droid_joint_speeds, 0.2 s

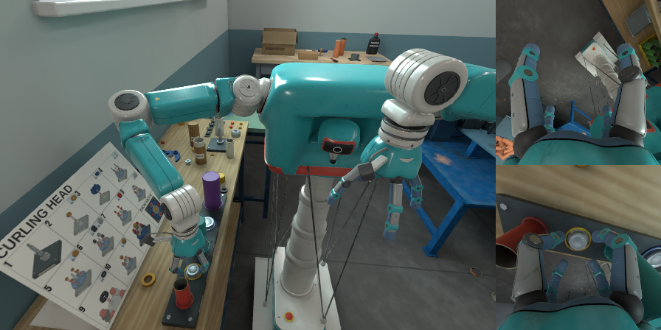R joints 51 81 -72 115 -101 69 78, 369 -395 63, -1 -1 -100, -85 52 1, 55, tips 0 -34 123, 34 0 123, 0 34 123, -34 0 123. L joints 106 23 -66 78 -75 101 -10, 418 -22 355, 0 0 -100, 0 -100 0, 126, tips 0 73 123, 73 0 123, 0 -73 123, -73 0 123. Torso joints 527. Base. Camera 768 -230 663, -82 -4 -57, -6 100 2

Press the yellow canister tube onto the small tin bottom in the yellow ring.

[0.22, 0.31, 0.22, 0.24, 0.37, 0.29, -0.01, 0.56, 0.000, 0.000, 0.000, 0.000, 0.000, 0.000, 0.000, 0.000, 0.000, 0.000, 0.000, 0.000, 0.00, 0.00, 0.00, 0.00, 0.00, 0.00, 0.00, 0.00, 0.000, 0.000, 0.000, 0.000, 0.000, 0.000, 0.000, 0.000, 0.000, 0.000, 0.000, 0.000, 0.000, 0.000, 0.000, 0.00]
